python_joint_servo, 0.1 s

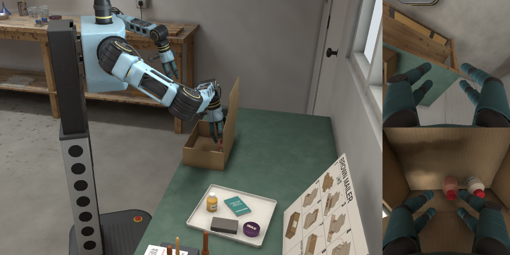R joints 58 37 -83 100 47 -83 6, 487 -155 855, 24 -14 -96, 52 85 0, 43, tips 19 -30 131, 19 30 131, -19 29 131, -19 -29 131. L joints 27 89 -37 140 69 -73 -37, 373 289 982, 27 -2 -96, 1 100 -2, 52, tips 19 34 131, 19 -34 131, -19 -34 131, -19 34 131. Torso joints 754. Base. Camera -3 -1480 1619, 23 86 -46, 97 -26 1
right.servo_j([1.019, 0.652, -1.448, 1.742, 0.816, -1.452, 0.108])
right.gripper.move(0.043)
right.move_thumb(0.019, -0.030, 0.131)
right.move_index(0.019, 0.030, 0.131)
right.move_middle(-0.019, 0.029, 0.131)
right.move_ring(-0.019, -0.029, 0.131)
left.servo_j([0.465, 1.556, -0.654, 2.447, 1.211, -1.277, -0.644])
left.gripper.move(0.052)
left.move_thumb(0.019, 0.034, 0.131)
left.move_index(0.019, -0.034, 0.131)
left.move_middle(-0.019, -0.034, 0.131)
left.move_ring(-0.019, 0.034, 0.131)
torso.move(0.754)
base.move(0.000, 0.000, 0.000)

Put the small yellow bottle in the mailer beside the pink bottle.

right.servo_j([0.997, 0.884, -1.416, 2.012, 0.845, -1.502, 0.168])
right.gripper.move(0.045)
right.move_index(0.019, 0.031, 0.131)
right.move_middle(-0.019, 0.030, 0.131)
right.move_ring(-0.019, -0.030, 0.131)
left.servo_j([0.465, 1.555, -0.653, 2.448, 1.210, -1.280, -0.643])
left.gripper.move(0.053)
left.move_thumb(0.019, 0.035, 0.131)
left.move_index(0.019, -0.035, 0.131)
left.move_middle(-0.019, -0.035, 0.131)
